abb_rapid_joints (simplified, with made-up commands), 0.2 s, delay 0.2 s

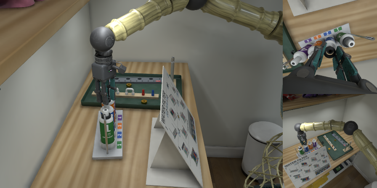R joints 112 7 56 60 -55 -77 -102, 929 42 999, 0 0 -100, 57 82 0, 31. Torso joints 596. Base. Camera 815 1047 1557, -2 -88 -48, -100 2 0
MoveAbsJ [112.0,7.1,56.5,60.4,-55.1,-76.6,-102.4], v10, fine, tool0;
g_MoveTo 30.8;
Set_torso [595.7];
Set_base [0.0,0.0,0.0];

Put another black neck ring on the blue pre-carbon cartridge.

MoveAbsJ [110.8,6.9,55.5,60.9,-55.5,-74.6,-102.2], v80, fine, tool0;
g_MoveTo 0.4;
Set_base [-0.2,0.0,0.0];
